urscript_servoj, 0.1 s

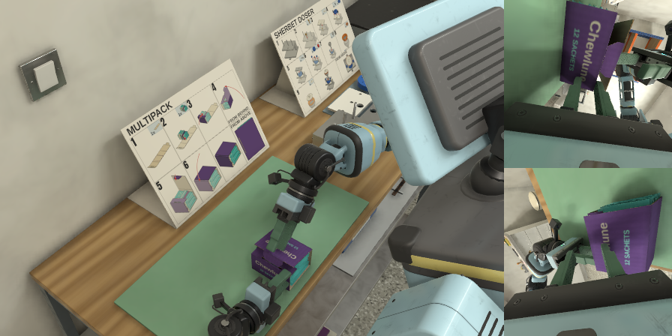R joints 91 25 -75 103 -98 58 69, 462 56 116, -1 67 -74, 1 -74 -67, 45. L joints 56 50 -59 102 -41 44 -6, 417 91 60, -1 -99 -17, 0 -17 99, 23. Torso joints 413. Base. Camera 72 658 1017, 45 -58 -68, -80 -61 0
servoj([1.5837, 0.4432, -1.3171, 1.7958, -1.7063, 1.0056, 1.2104]) # right
rq_move(152) # right
servoj([0.9810, 0.8769, -1.0349, 1.7793, -0.7124, 0.7750, -0.1043]) # left
rq_move(201) # left
set_torso([0.413])
set_base([0.000, 0.000, 0.0000])

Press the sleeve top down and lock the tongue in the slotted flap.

servoj([1.5786, 0.4387, -1.3205, 1.7890, -1.7112, 1.0014, 1.2069]) # right
rq_move(151) # right
servoj([1.0000, 0.8825, -1.0572, 1.7849, -0.7427, 0.7606, -0.0748]) # left
rq_move(203) # left
